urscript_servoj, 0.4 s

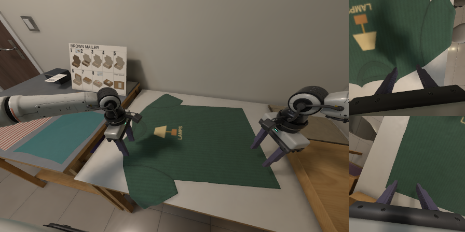R joints 110 44 -125 98 -78 68 -63, 476 -253 878, 0 0 -100, 94 35 0, 65. L joints 82 60 -96 108 -98 79 -33, 429 291 832, 0 0 -100, -99 -13 0, 65. Torso joints 351. Base. Head 12 43. Camera 151 18 1326, 72 16 -68, 21 -98 0
servoj([1.9240, 0.7716, -2.1840, 1.7178, -1.3560, 1.1883, -1.1027]) # right
rq_move(125) # right
servoj([1.4312, 1.0438, -1.6718, 1.8812, -1.7093, 1.3838, -0.5817]) # left
rq_move(125) # left
set_torso([0.351])
set_base([0.000, 0.000, 0.0000])
set_head([0.2158, 0.7494])

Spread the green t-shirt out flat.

servoj([1.7856, 0.7897, -2.1498, 1.5746, -1.4037, 1.1493, -1.0622]) # right
rq_move(134) # right
servoj([1.4130, 1.0382, -1.6794, 1.8707, -1.7236, 1.3637, -0.5829]) # left
rq_move(134) # left
